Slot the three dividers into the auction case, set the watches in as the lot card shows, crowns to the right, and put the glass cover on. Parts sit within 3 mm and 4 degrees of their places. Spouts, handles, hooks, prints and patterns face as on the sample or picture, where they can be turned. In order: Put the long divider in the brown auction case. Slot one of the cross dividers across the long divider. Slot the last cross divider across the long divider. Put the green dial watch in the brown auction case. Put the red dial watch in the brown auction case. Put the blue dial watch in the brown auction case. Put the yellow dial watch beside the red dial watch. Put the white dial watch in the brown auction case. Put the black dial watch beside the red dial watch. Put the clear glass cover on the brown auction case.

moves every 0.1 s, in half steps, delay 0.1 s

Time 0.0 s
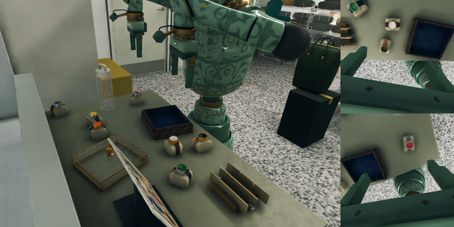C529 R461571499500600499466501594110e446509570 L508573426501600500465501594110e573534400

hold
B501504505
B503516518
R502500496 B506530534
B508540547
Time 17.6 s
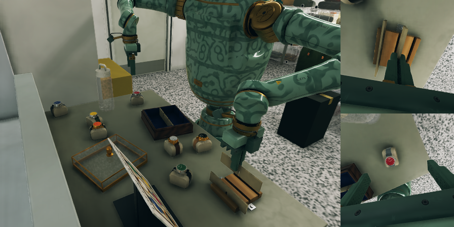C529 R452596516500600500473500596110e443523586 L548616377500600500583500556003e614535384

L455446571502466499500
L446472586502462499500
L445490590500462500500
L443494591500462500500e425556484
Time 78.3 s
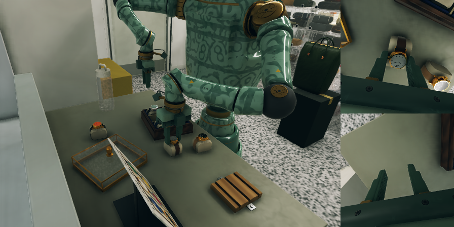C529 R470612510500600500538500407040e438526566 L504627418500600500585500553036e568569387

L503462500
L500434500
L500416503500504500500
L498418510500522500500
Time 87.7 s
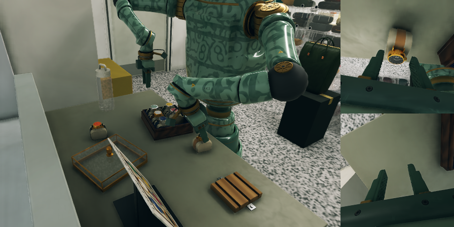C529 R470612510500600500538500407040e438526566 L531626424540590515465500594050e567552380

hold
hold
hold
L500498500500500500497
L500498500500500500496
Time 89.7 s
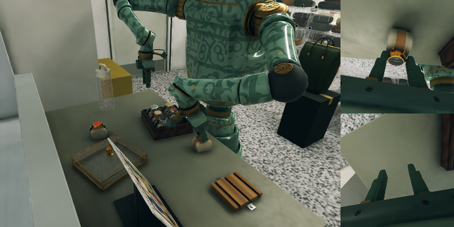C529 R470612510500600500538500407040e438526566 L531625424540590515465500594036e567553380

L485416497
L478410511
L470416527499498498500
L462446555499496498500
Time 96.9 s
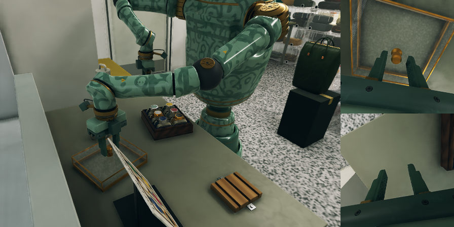C529 R470612510500600500538500407040e438526566 L454627399501600499564500577037e524559407

hold
hold
hold
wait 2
L503480500
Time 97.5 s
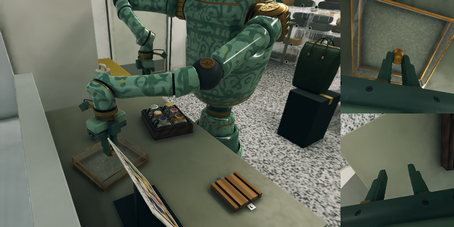C529 R470612510500600500538500407040e438526566 L454627399501600499564500577018e524559408

L503458500
L501430502
L502410506500498500500
L512406518500490500500
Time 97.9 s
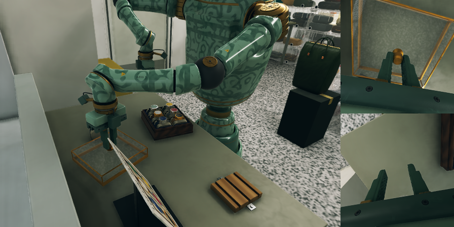C529 R470612510500600500538500407040e438526566 L454619399501600499564500577018e525557405

L524416532502480499500
L535442549502472499500
L543462561500468500500
L548482567502466499500
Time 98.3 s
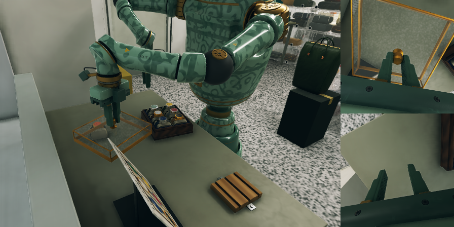C529 R470612510500600500538500407040e438526566 L458602405501600499553501585018e529551398

L547492570502466499500
L549498571502466499500
L549500571502464499500
L549500571502464499500
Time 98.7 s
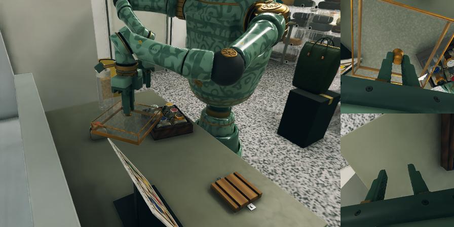C529 R470612510500600500538500407040e438526566 L468599419500600499529501596018e534549393

L550500570502466499500
L549502571502466499500
L547504570502466499500
L547504570502466499500
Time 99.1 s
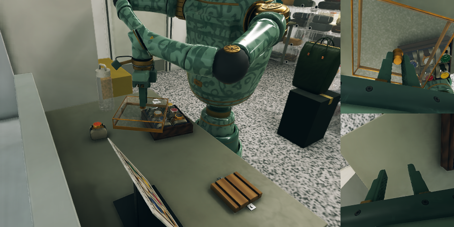C529 R470612510500600500538500407040e438526566 L478599434501600499504501600018e535547392

L547504570502466499500e486494509
L547506570502466499500e482496512
L547506570500466500500e479496515
L546510568500470500500
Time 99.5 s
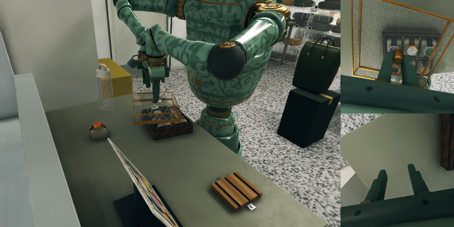C529 R470612510500600500538500407040e438526566 L488601449501600500478500598018e533545393

L543514561502476499500
L531518544502486499500
L517518527500494500500
L507510512500498500500
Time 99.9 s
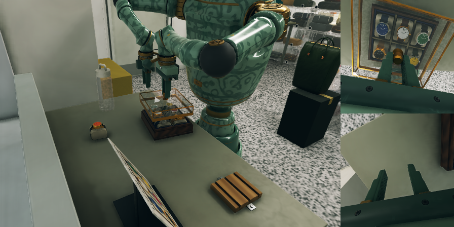C529 R470612510500600500538500407040e438526566 L496604461501600500461501592018e528545397

L503502503
hold
hold
L500506500
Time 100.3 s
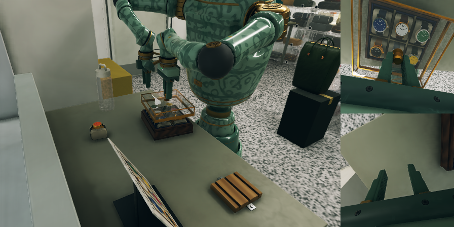C529 R470612510500600500538500407040e438526566 L497605463501600500460500592018e527546398

L497518500
L497530500502500499500
L500534500
L501530502
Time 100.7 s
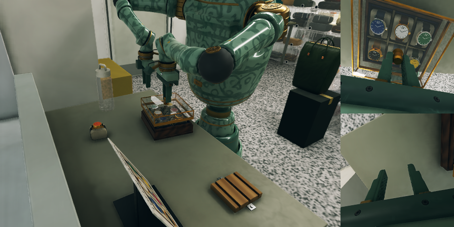C529 R470612510500600500538500407040e438526566 L496610463502600501460500592018e528550398

L501522502e505524506
L501516502
L500514500
L500508500
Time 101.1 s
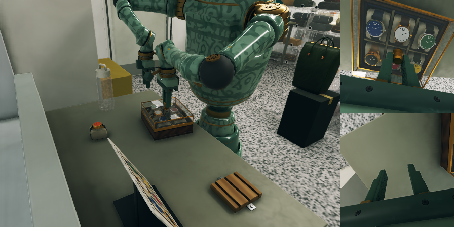C529 R470612510500600500538500407040e438526566 L497616463502600501460500592018e529555399

hold
L500502500
hold
L500502500499500498512
hold
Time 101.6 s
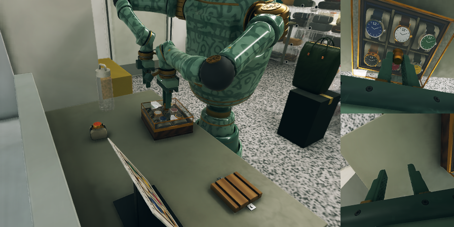C529 R470612510500600500538500407040e438526566 L497616463502600501460500592018e530555399

hold
hold
hold
hold
L500486500500500500540
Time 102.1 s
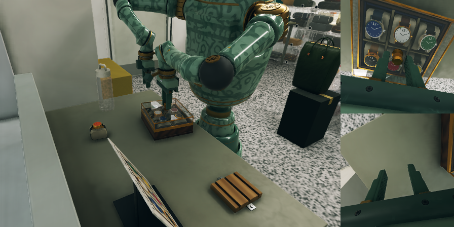C529 R470612510500600500538500407040e438526566 L497616463503600500460501592030e529555399

L501468502
L504448502
L507430505
L513420510
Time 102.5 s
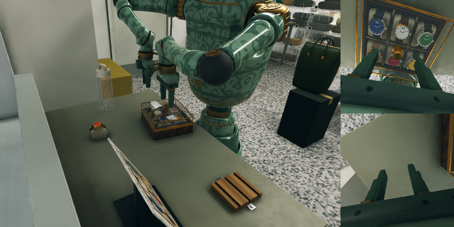C529 R470612510500600500538500407040e438526566 L497610463502600500460501592070e528550399

L519418513e486438499
L520428515
L517440512
L512456508
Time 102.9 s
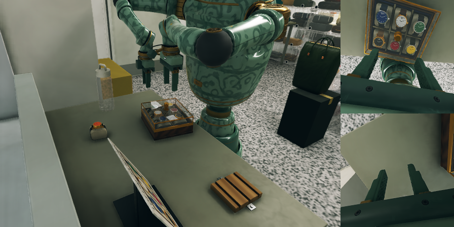C529 R470612510500600500538500407040e438526566 L500593466502600501460500592070e525537398

L508472506
L505486503
hold
L501500502
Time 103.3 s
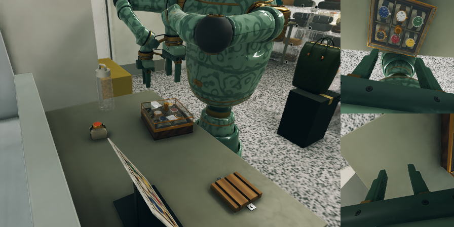C529 R470612510500600500538500407040e438526566 L501586467502600501460500592070e524530398

hold
hold
hold
hold
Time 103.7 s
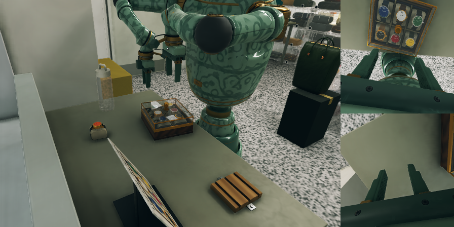C529 R470612510500600500538500407040e438526566 L502586467502600501460500592070e524530398

hold
hold
hold
hold
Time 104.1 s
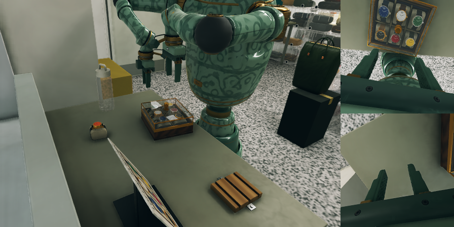C529 R470612510500600500538500407040e438526566 L502586467503600501460500592070e524530398

done
